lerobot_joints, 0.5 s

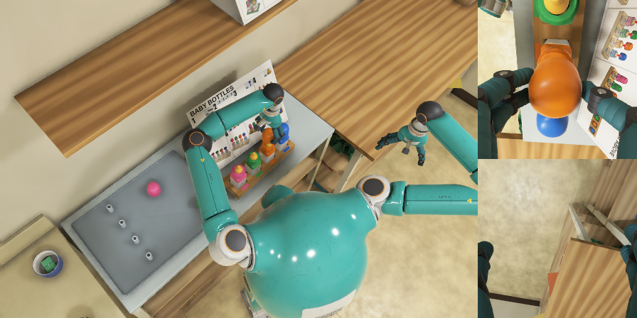R joints 84 146 -58 135 128 -95 -26, 151 -429 281, 0 0 -100, 75 66 0, 126, tips 0 -75 146, 12 74 147, -12 74 147. L joints 106 27 -72 83 -78 93 104, 421 -57 199, -2 -1 -100, 91 42 -2, 42, tips 0 29 145, 12 -30 146, -12 -30 147. Torso joints 487. Base. Camera -305 346 1453, 46 -18 -87, -34 -94 2
{"right_j1.pos": 84.1, "right_j2.pos": 145.7, "right_j3.pos": -57.9, "right_j4.pos": 135.5, "right_j5.pos": 127.9, "right_j6.pos": -95.3, "right_j7.pos": -26.2, "right_grip.pos": 100, "right_thumb_x.pos": 0.0, "right_thumb_y.pos": -74.9, "right_thumb_z.pos": 145.6, "right_index_x.pos": 11.5, "right_index_y.pos": 73.6, "right_index_z.pos": 146.7, "right_middle_x.pos": -11.5, "right_middle_y.pos": 73.6, "right_middle_z.pos": 146.7, "left_j1.pos": 106.2, "left_j2.pos": 26.8, "left_j3.pos": -72.2, "left_j4.pos": 83.1, "left_j5.pos": -77.7, "left_j6.pos": 93.2, "left_j7.pos": 103.8, "left_grip.pos": 33, "left_thumb_x.pos": 0.0, "left_thumb_y.pos": 28.7, "left_thumb_z.pos": 144.8, "left_index_x.pos": 11.5, "left_index_y.pos": -30.0, "left_index_z.pos": 146.3, "left_middle_x.pos": -11.5, "left_middle_y.pos": -30.2, "left_middle_z.pos": 146.6, "t1.pos": 487.2, "forward.pos": 0.0, "left.pos": 0.0, "turn_left.pos": 0.0}

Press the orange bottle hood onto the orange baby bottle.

{"right_j1.pos": 84.1, "right_j2.pos": 145.7, "right_j3.pos": -57.9, "right_j4.pos": 135.5, "right_j5.pos": 128.0, "right_j6.pos": -95.4, "right_j7.pos": -26.2, "right_grip.pos": 100, "right_thumb_x.pos": 0.0, "right_thumb_y.pos": -74.9, "right_thumb_z.pos": 145.6, "right_index_x.pos": 11.5, "right_index_y.pos": 73.6, "right_index_z.pos": 146.8, "right_middle_x.pos": -11.5, "right_middle_y.pos": 73.6, "right_middle_z.pos": 146.8, "left_j1.pos": 102.9, "left_j2.pos": 26.0, "left_j3.pos": -74.5, "left_j4.pos": 84.7, "left_j5.pos": -80.7, "left_j6.pos": 89.8, "left_j7.pos": 104.7, "left_grip.pos": 22, "left_thumb_x.pos": 0.0, "left_thumb_y.pos": -0.8, "left_thumb_z.pos": 133.1, "left_index_x.pos": 11.5, "left_index_y.pos": -4.9, "left_index_z.pos": 138.3, "left_middle_x.pos": -11.5, "left_middle_y.pos": -5.2, "left_middle_z.pos": 138.7, "t1.pos": 487.2, "forward.pos": -0.1, "left.pos": -0.2, "turn_left.pos": 0.0}
